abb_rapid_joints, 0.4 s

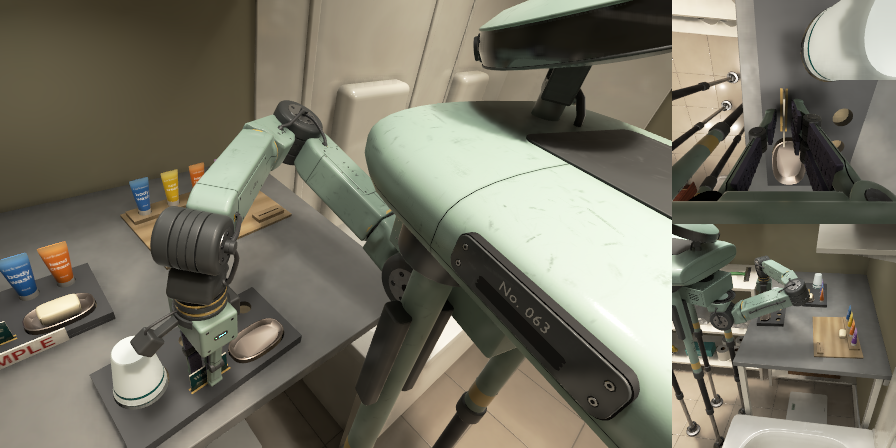R joints -18 108 -76 129 -67 89 38, 244 351 892, 0 0 -100, 93 37 0, 19. Torso joints 589. Base. Camera -92 371 1408, 70 -41 -58, -40 -90 14
MoveAbsJ [-18.4,108.2,-75.6,128.9,-67.1,89.3,37.5], vmax, fine, tool0;
g_MoveTo 19.0;
Set_torso [588.9];
Set_base [0.0,0.0,0.0];

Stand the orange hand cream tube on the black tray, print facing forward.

MoveAbsJ [-17.9,109.4,-72.8,127.5,-64.4,91.1,36.6], vmax, fine, tool0;
g_MoveTo 32.0;
